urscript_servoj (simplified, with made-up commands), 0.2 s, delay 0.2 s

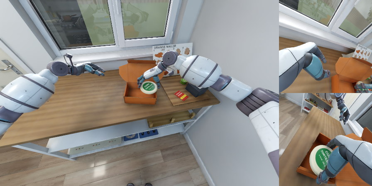R joints 82 42 -66 98 91 -68 -36, 687 -75 125, -1 -2 -100, 11 99 -2, 119, tips 21 -12 152, 30 134 151, 5 133 151. L joints 49 58 -27 102 83 -47 57, 752 279 205, 8 -85 -52, -96 -20 19, 18, tips 21 -31 153, 23 -85 155, 8 -54 93. Torso joints 512. Base. Head 0 48. Camera 172 0 621, 67 0 -74, 0 -100 0
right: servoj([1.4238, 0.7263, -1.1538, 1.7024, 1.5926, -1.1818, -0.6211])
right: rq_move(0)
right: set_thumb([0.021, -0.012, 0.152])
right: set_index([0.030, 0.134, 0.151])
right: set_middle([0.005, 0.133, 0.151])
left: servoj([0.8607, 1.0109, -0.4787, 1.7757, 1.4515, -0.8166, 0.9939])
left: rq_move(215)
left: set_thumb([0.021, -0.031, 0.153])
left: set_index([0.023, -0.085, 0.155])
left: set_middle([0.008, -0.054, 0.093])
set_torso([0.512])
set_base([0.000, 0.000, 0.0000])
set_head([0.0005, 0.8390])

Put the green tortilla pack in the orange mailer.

right: servoj([1.4387, 0.6064, -1.1696, 1.6577, 1.5466, -1.1881, -0.5960])
right: rq_move(18)
right: set_thumb([0.022, 0.003, 0.155])
right: set_index([0.029, 0.122, 0.155])
right: set_middle([0.006, 0.132, 0.151])
left: servoj([0.8614, 1.0122, -0.4785, 1.7821, 1.4462, -0.8161, 1.0012])
left: rq_move(216)
left: set_thumb([0.021, -0.030, 0.153])
left: set_index([0.022, -0.085, 0.155])
left: set_middle([0.009, -0.054, 0.093])
